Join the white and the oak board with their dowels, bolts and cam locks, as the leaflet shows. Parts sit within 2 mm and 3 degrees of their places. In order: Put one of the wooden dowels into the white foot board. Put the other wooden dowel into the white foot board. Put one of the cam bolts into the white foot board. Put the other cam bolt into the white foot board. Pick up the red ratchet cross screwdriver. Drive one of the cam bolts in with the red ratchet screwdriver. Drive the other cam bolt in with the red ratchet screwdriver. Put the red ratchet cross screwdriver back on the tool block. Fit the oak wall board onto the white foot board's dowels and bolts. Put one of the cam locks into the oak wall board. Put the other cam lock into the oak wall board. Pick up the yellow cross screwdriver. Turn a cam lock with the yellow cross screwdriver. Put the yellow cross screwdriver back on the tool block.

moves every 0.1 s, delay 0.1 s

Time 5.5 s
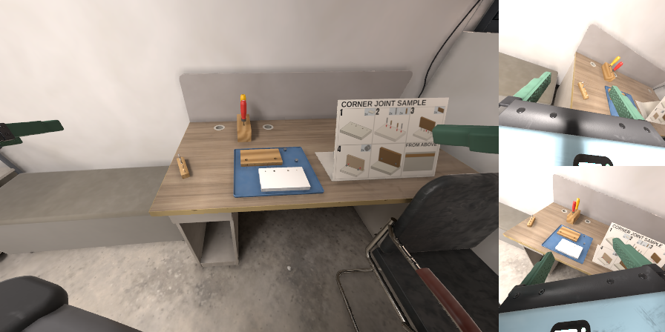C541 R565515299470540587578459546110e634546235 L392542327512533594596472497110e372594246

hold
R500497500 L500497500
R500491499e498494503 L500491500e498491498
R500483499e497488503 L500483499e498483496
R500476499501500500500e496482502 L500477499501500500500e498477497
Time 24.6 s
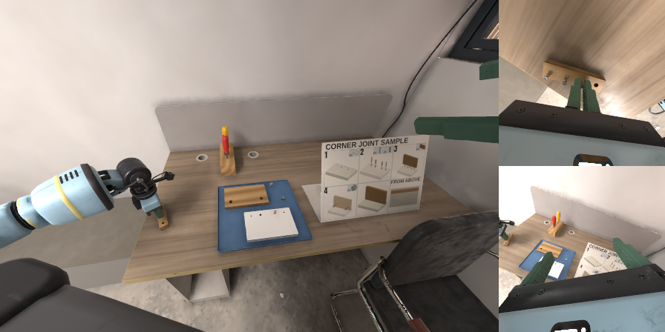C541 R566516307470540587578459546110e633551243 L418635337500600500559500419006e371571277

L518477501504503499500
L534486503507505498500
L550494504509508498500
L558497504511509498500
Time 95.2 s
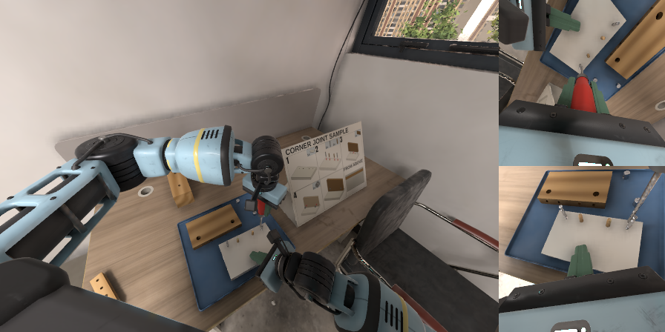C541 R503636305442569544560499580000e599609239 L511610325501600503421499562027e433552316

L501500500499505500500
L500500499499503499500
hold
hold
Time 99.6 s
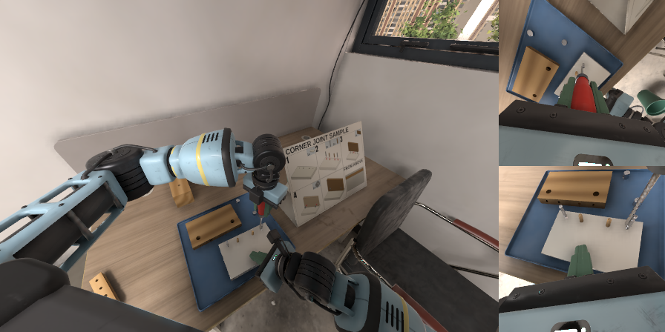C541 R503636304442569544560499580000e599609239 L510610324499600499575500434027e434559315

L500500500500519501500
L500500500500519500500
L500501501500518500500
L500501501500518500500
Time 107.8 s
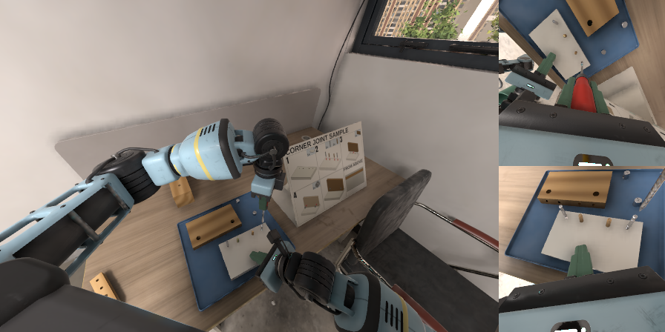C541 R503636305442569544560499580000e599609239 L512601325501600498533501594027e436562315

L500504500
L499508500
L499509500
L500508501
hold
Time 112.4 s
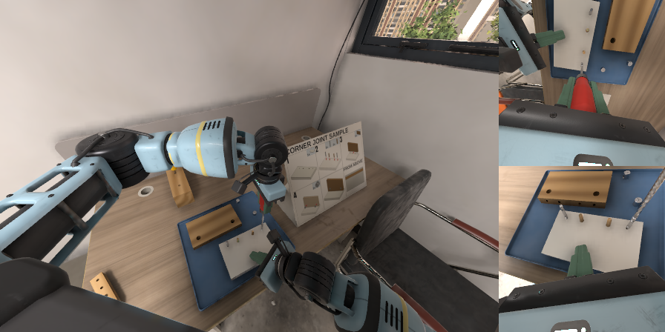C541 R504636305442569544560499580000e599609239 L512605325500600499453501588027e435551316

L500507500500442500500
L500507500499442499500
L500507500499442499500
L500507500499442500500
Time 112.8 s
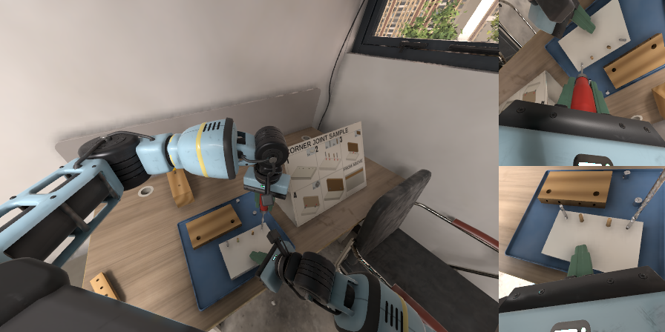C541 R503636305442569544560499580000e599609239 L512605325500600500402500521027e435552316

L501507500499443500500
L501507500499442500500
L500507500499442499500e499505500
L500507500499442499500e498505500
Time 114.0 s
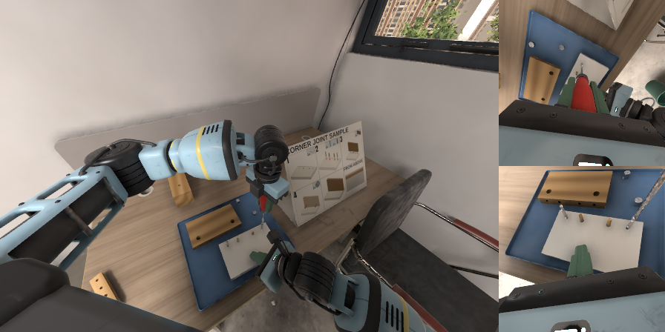C541 R503636304442569544560499580000e599609239 L512605325500600499574499433027e435557316

L500507501500442500500
L500507501500442500500
L500508501500442500500
L500508501500442500500
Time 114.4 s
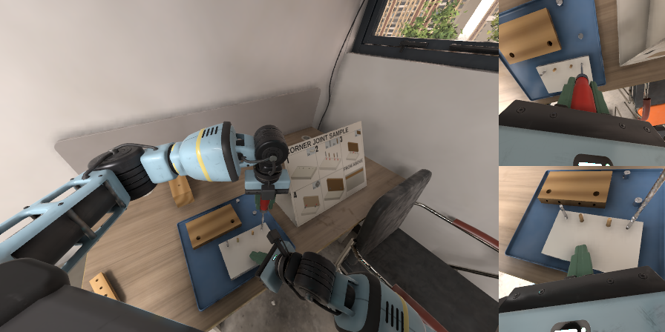C541 R503636304442569544560499580000e599609239 L512605325500600499599500514027e436559315

L500508501500442500500
L499508501500442500500
L499508501500446500500
L500508501500466500500
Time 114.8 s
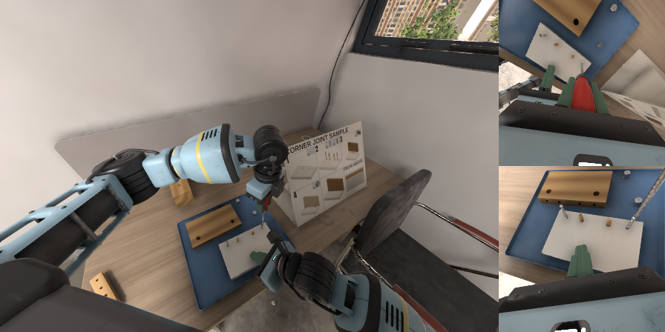C541 R503636305442569544560499580000e599609239 L512605325501600499553500585027e436563315

hold
hold
hold
L500508501499524500500
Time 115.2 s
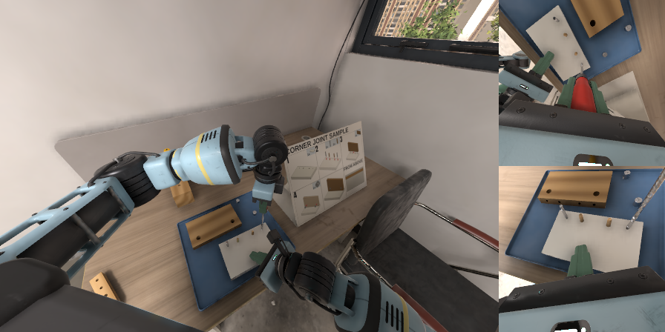C541 R503636305442569544560499580000e599609239 L512605325501600499526501596027e436564314

L500508501500548500500
L500508501500557500500
L500508501500558500500
L500508501500559500500
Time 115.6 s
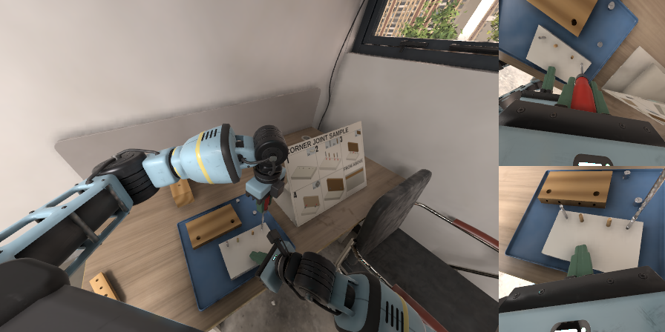C541 R503636305442569544560499580000e599609239 L512605325500600499573500568027e436562315

L500508501500558499500
L500508501500559499500
L500508501500559500500
L500508501500559500500e498494501
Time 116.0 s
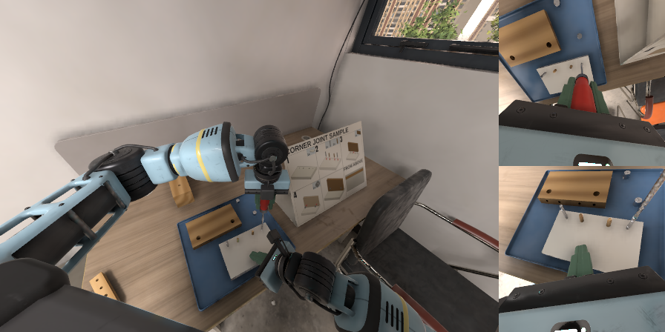C541 R503636305442569544560499580000e599609239 L512605325500600499599500488027e436559315

L500508501500558499500
L500508501500559499500
L501508500500559499500
L501508500500558500500
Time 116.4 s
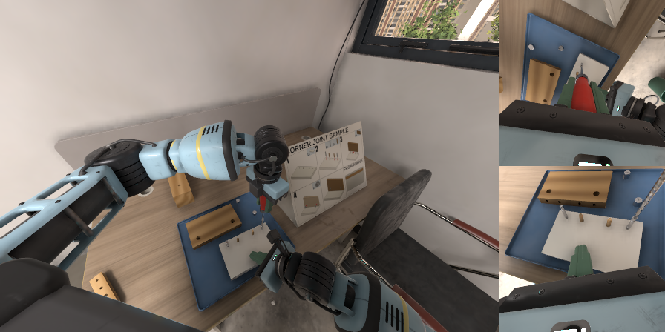C541 R503636305442569544560499580000e599609239 L512605325500600499554499416027e435556316

L501508501500558500500
L500508501499559499500
L500508501499559499500
L500508500500560499500
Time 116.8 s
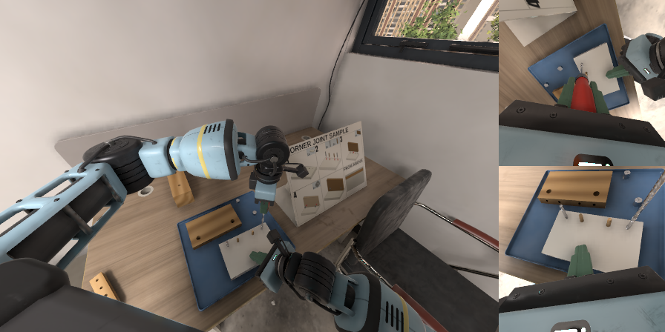C541 R503636305442569544560499580000e599609239 L512605325499600499471499404027e436554316

L500508500500558499500
L500508500500559499500
L500508501499559500500
L500508501499559500500
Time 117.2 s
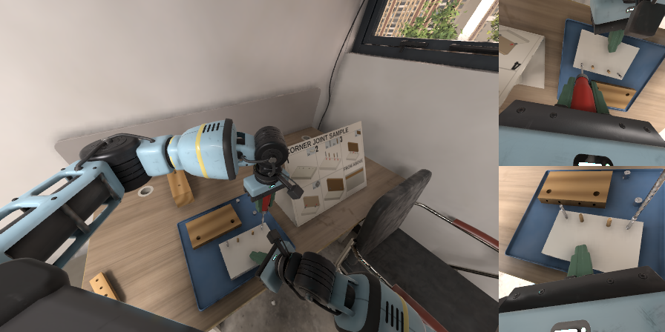C541 R503636305442569544560499580000e599609239 L512605325500600500408500461027e435553316

L500508500500559500500
L500508500500559499500
L500508501499558500500
L500508501499559500500
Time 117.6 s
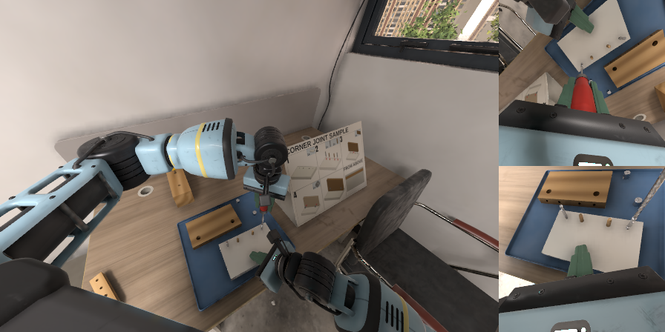C541 R503636305442569544560499580000e599609239 L512605325501600500411501546027e435552316

L500508500500555500500
L500508500500535500500
hold
hold
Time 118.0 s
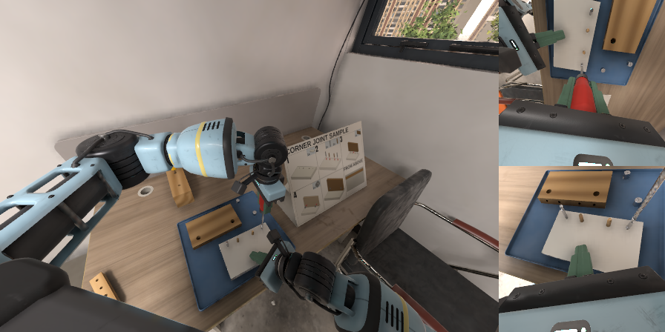C541 R503636305442569544560499580000e599609239 L512605325500600499463501593027e435551316

hold
L500508500500477500500e500500500
L500508500500453500500
L500508501499444500500
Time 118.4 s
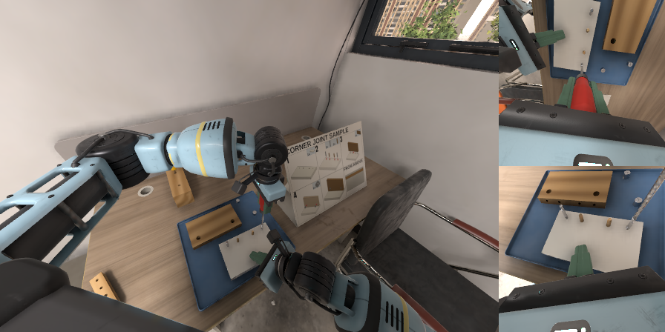C541 R503636305442569544560499580000e599609239 L512605325500600500452501588027e435550316

L500508501499442499500
L500508500500443500500
L500508500500442500500
L500508500499441500500
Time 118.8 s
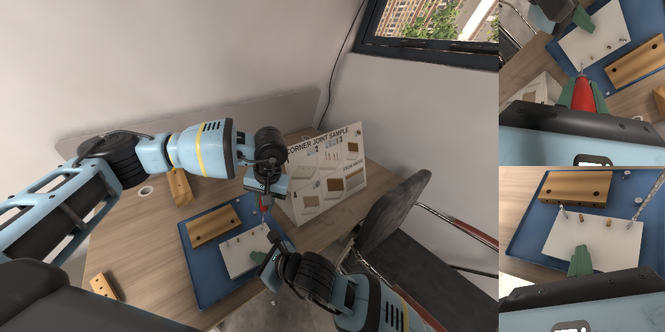C541 R503636305442569544560499580000e599609239 L512605325500600500402500522027e435551316

L500508501499441499500
L500508500499443499500
L500508500499442500500
L501508500499442500500
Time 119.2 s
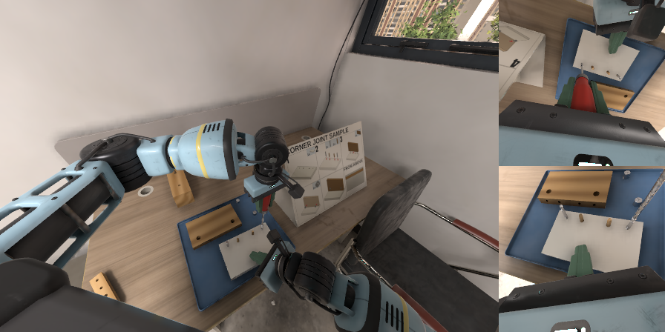C541 R503636305442569544560499580000e599609239 L512605325500600500421500439027e435553316

L500508501499443500500
L500508501500442499500
L500508500500442499500
L500508500500442500500
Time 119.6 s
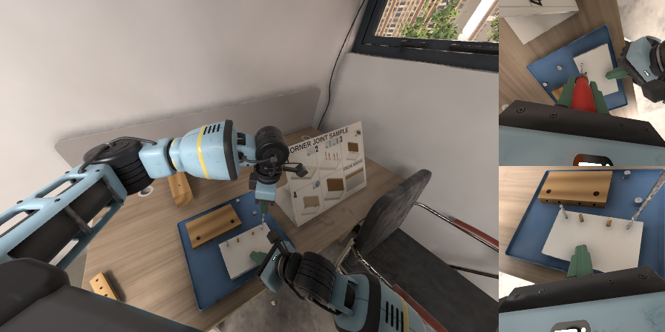C541 R503636305442569544560499580000e599609239 L512605325500600499496499400027e435555316

L500508501499442500500e499506499
L500508501499441499500e499506499
L500508501500442499500
L500508501500442500500
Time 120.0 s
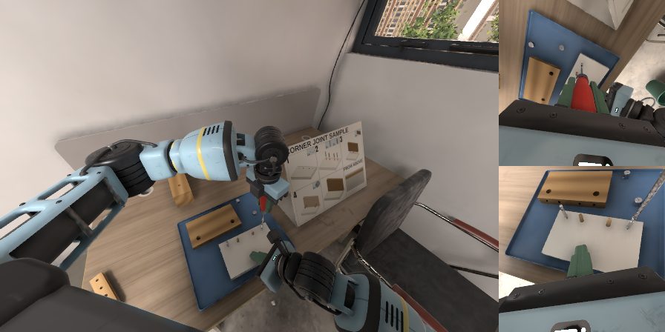C541 R503636305442569544560499580000e599609239 L512606325500600499574499433027e435557316

L500508501499442500500
L500508501500442500500
L500508500500442500500
L500508501500442500500
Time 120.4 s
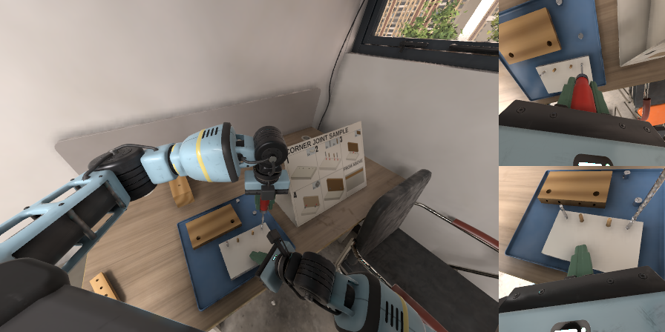C541 R503636305442569544560499580000e599609239 L512606325500600499599500514027e436560315

L500508501499442500500
L500508501499442500500
L500508500500446500500
L500508500500466500500
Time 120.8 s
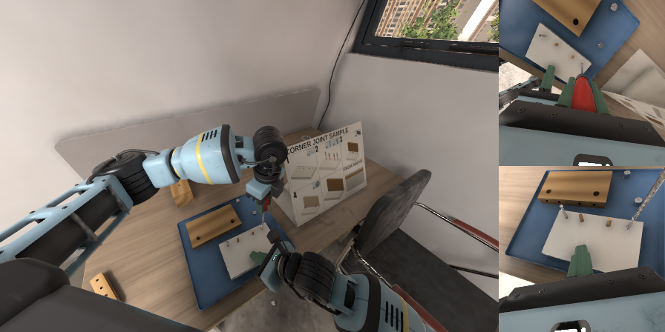C541 R503636305442569544560499580000e599609239 L512606325501600499554501584027e436563315

L500508501500488500500
hold
hold
L500508501500524500500
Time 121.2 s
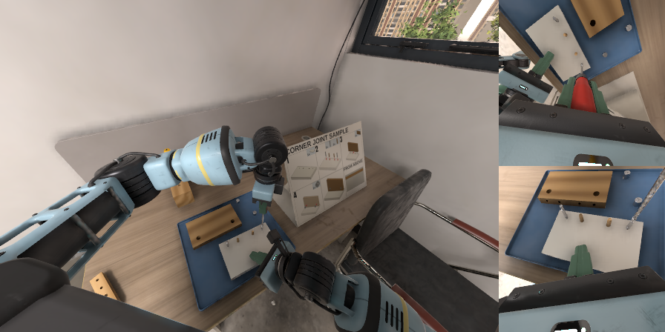C541 R503636305442569544560499580000e599609239 L512606325501600499526501596027e436564314

L500508501500548500500
L500508501500556500500
L500508501500558500500
L500508501500559500500
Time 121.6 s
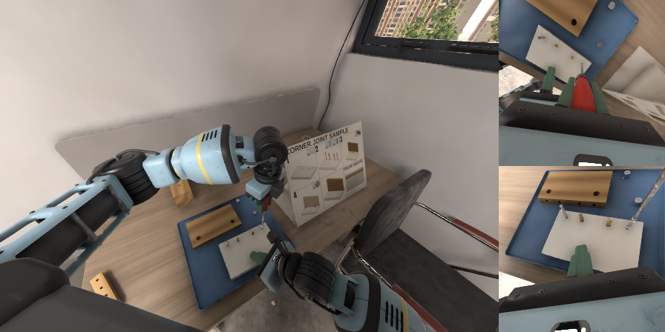C541 R503636305442569544560499580000e599609239 L512606325501600499573500568027e436562315

L500508501500560500500
L500508501500559500500
L500508501500558499500
L500508501500559499500
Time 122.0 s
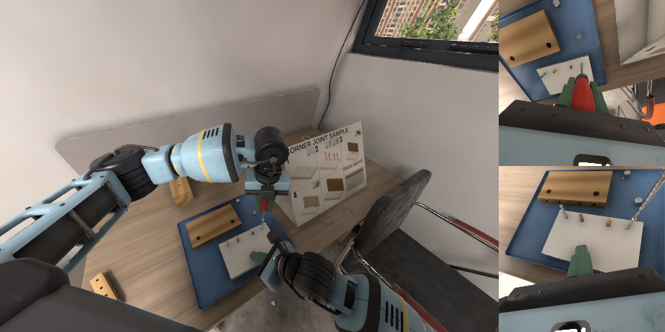C541 R503636305442569544560499580000e599609239 L512606325500600499599500487027e436559315

L500508501500559500500
L500508501500558500500
L500508501500559499500
L500508501500559499500
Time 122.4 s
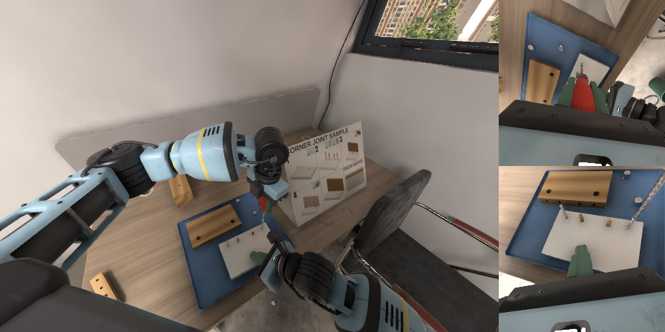C541 R503636305442569544560499580000e599609239 L512606325500600499554499416027e436557316

L501508500500559500500
L501508500500559500500
L500508501500560499500
L500508501499560499500e496497500
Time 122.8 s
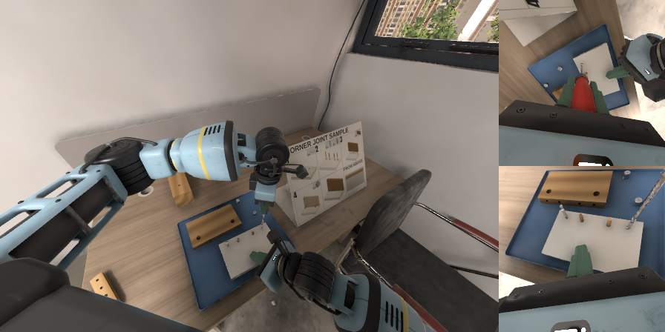C541 R503636305442569544560499580000e599609239 L512606325499600500471499404027e436555316

L500508501499559499500e497497500
L500508500500559500500e499498500
L500508500500558500500
L500508500500559500500
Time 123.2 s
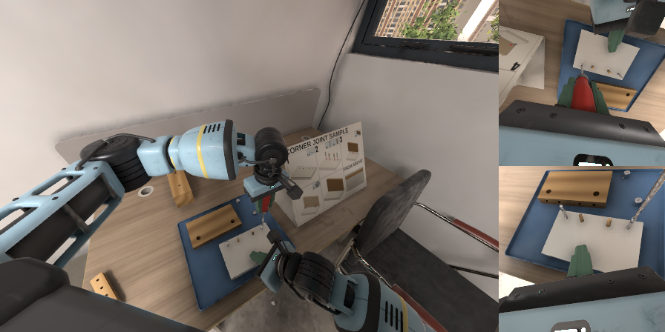C541 R504636305442569544560499580000e599609239 L512606325500600499408500461027e435553316

L500508501499559500500
L500508501499559500500
L500508501500558499500
L500508500500559499500
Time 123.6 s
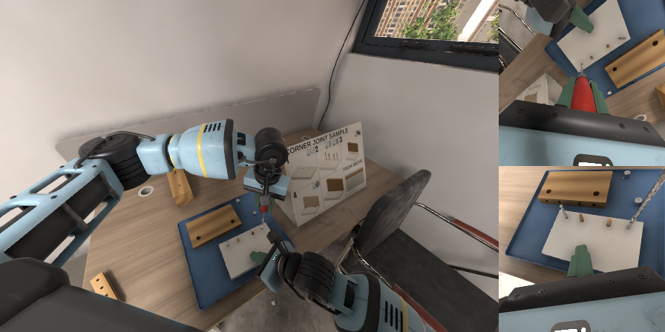C541 R504636305442569544560499580000e599609239 L512606325500600499411500546027e435552316

L500508500500556500500
L500508501500535500500
hold
hold
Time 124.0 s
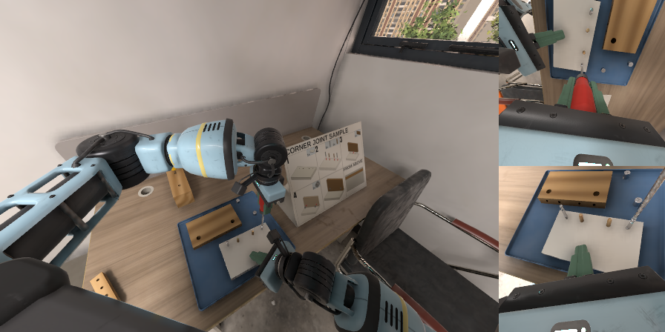C541 R504636305442569544560499580000e599609239 L512606325501600499463501593027e435551316

L500508500500502500500
hold
L500508501500497500500
L500508501499477500500
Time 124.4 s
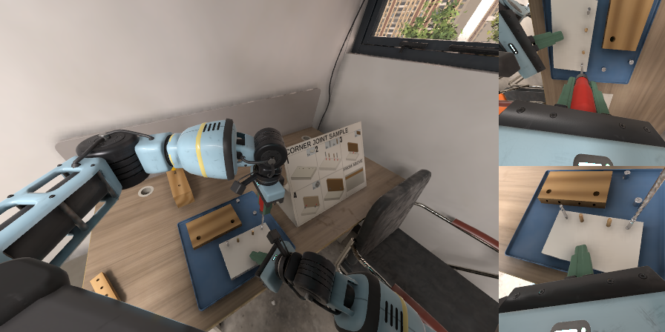C541 R504636305442569544560499580000e599609239 L512606325501600499465501594027e435551317

L500508501499455500500
L500508500500444500500
L500508500500442500500
L500508500499442500500e500504500
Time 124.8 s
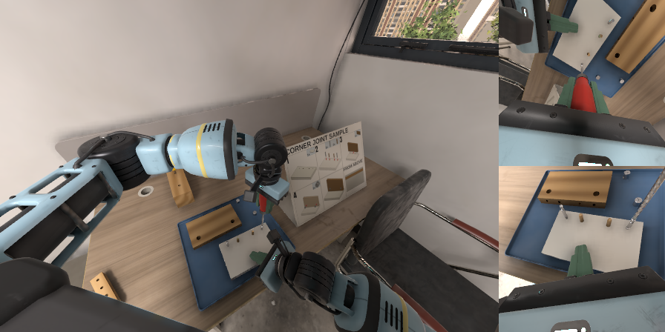C541 R504636305442569544560499580000e599609239 L512606325500600500420501561027e435552316

L500508501499442500500
L500508500499442500500
L500508500500441500500
L500508500500442500500
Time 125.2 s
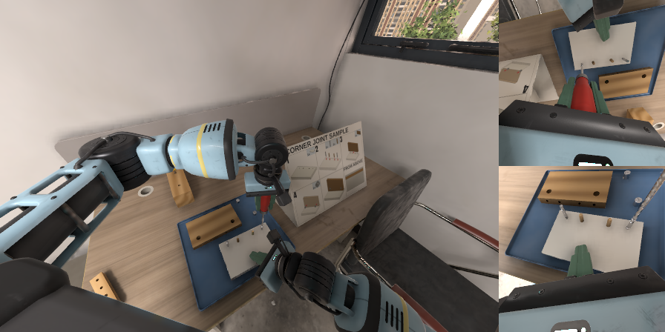C541 R503636305442569544560499580000e599609239 L512606325500600499402500478027e435552316

L500508501499442500500
L500508501499442499500
L500508500500441499500
L500508500500442500500
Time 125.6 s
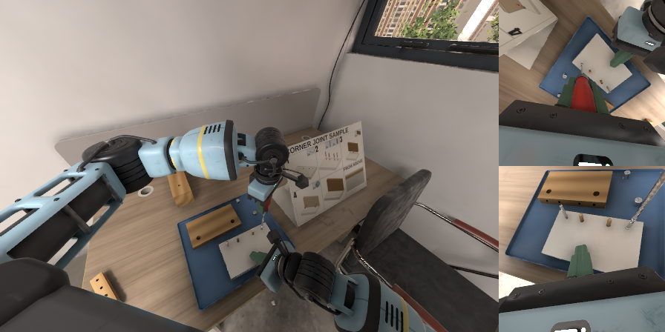C541 R503636305442569544560499580000e599609239 L512606325500600499454499411027e435554316

L500508501499442500500
L500508501499442500500
L500508501500442500500
L500508500500442500500
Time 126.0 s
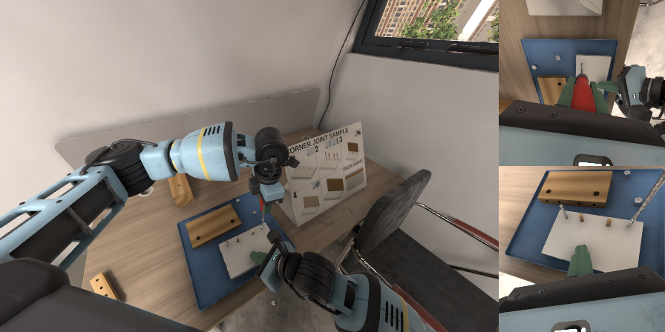C541 R503636305442569544560499580000e599609239 L512606325500600499539499408027e436557316

L500508501500442499500e498506499
L500508501500443500500
L500508501500441500500
L500508501500442500500
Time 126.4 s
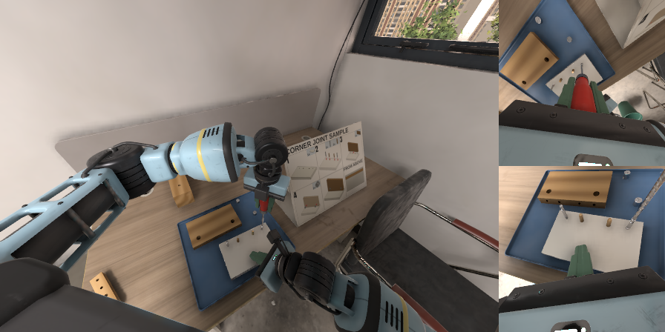C541 R504636305442569544560499580000e599609239 L512606325500600499596500470027e436558316

L499508501500443500500
L499508501500442500500
L500508501500441500500
L500508501500441500500
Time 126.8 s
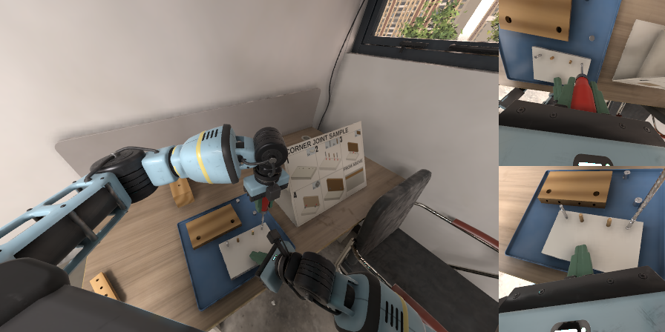C541 R503636305442569544560499580000e599609239 L512606325501600499584500554027e436561315

L499508501500446500500
L499508501500466500500
L500508501499492500500
L500509501499522500500
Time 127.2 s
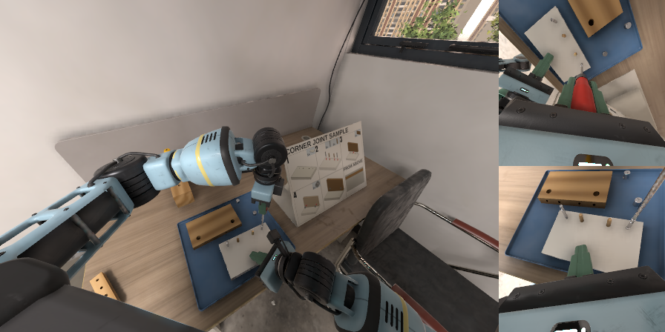C541 R503636305442569544560499580000e599609239 L512606325501600499528500596027e436564314

L500509500500546500500
L500509500500557500500
L500509501500560500500
L500509501500560500500
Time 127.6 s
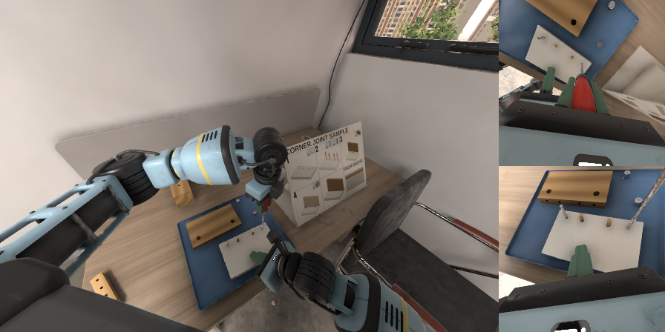C541 R504636305442569544560499580000e599609239 L512606325501600499574500567027e436562315

L500509501500560500500
L500509501500560500500
L500509501500560499500
L500509501500560499500
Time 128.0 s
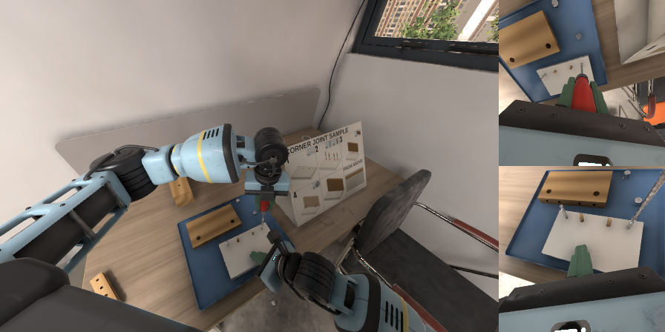C541 R503636305442569544560499580000e599609239 L512606325500600499599500485027e436559315

L500509501500560500500
L500509501500560500500
L500509500500561499500
L500509500500560499500
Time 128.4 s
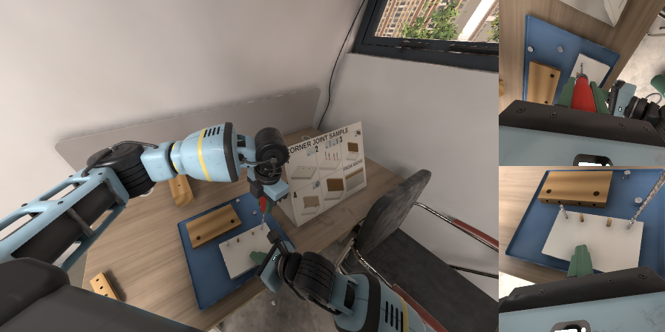C541 R503636305442569544560499580000e599609239 L512606325500600499551499414027e436557316

L500509500500557499500
L500509501500535500500
L500509501499514500500
hold
